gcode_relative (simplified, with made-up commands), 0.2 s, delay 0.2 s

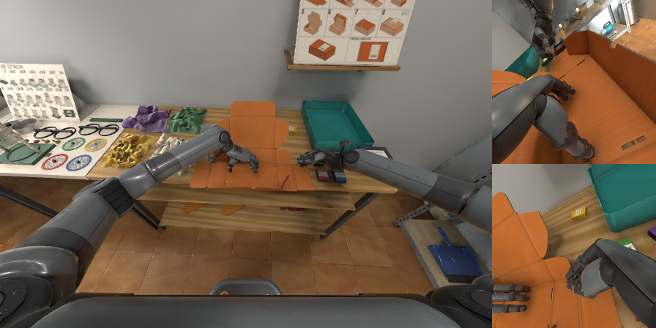R 592 -239 865, 3 89 -45, 91 -21 -36, 0, tips 16 40 123, 24 52 125, 6 51 124, -13 52 121. L 580 14 817, 1 -3 -100, -3 100 -3, 96, tips 17 9 122, 29 -106 123, 6 -106 125, -18 -107 121. Base. Head 0 50. Camera 125 -1 1398, 64 0 -77, 0 -100 0

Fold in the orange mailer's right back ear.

T1 G91 G1 X42.0 Y9.1 Z-5.6 A-0.2 B0.0 C-1.3 S0.0
T1 M100 (thumb) 0.2 1.2 0.3
T2 G91 G1 X0.0 Y0.0 Z0.0 A0.0 B0.0 C0.0 S95.0
T2 M100 (middle) 0.0 -1.2 -0.4
